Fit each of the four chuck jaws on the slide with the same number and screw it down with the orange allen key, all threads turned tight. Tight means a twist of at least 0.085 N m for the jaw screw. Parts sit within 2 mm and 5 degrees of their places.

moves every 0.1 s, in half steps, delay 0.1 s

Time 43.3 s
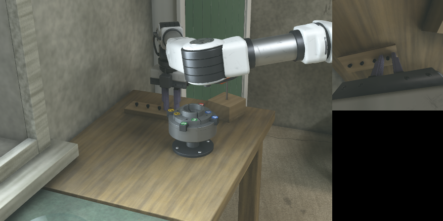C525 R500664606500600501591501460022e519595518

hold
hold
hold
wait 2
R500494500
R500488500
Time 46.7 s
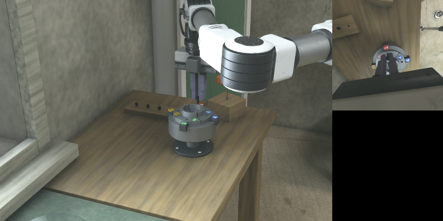C525 R518639567499600501591501459008e536583478

R500512500
R500510500
R500510500
R500512500
R500512500
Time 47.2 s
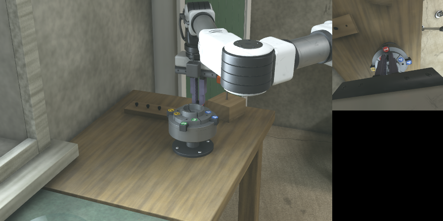C525 R518642567499600501591501459008e536584478

hold
hold
R500502500500500500513
hold
hold
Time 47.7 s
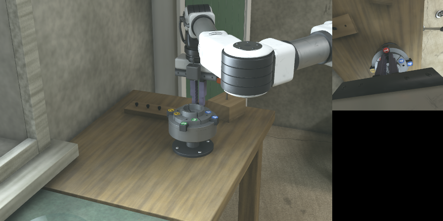C525 R518643567499600501591501459013e536585478

hold
hold
hold
R500492500
R500486500
R500478500
